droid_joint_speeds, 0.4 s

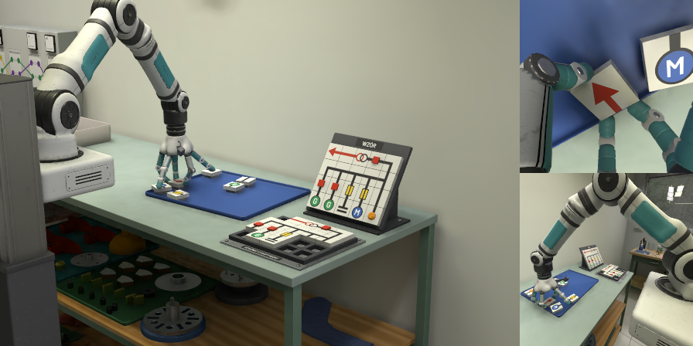R joints -20 47 93 0 40 -75, 603 197 888, 0 0 -100, -8 100 0, 48, tips 0 -34 147, 112 -37 129, 17 26 146, -18 26 147, -117 -38 125. Torso joints 744. Base. Camera -881 -1652 1574, 68 68 -27, 71 -71 -1

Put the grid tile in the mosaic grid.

[0.00, -0.04, 0.01, 0.00, 0.03, 0.00, 0.78, 0.000, 0.000, 0.000, 0.000, 0.000, 0.000, 0.000, 0.000, 0.000, 0.000, 0.000, 0.000, 0.000, 0.000, 0.000, 0.000, 0.000, 0.000, 0.000]
